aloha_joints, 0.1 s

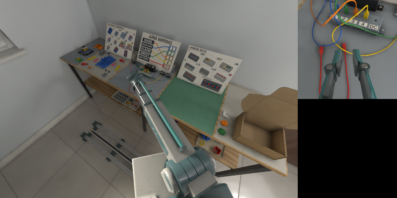R joints -15 88 59 71 -32 -48 -131, 785 99 898, 73 -22 -65, -33 -94 -6, 20. Torso joints 579. Base. Camera 28 156 1561, 60 -11 -79, -19 -98 0
[-0.255, 1.534, 0.059, 0.071, -0.558, -0.836, -2.293, 0.21, 0.579, 0.000, 0.000, 0.000]

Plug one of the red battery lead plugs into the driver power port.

[-0.291, 1.419, 0.047, 0.059, -0.859, -0.643, -2.058, 0.21, 0.579, 0.000, 0.000, 0.000]
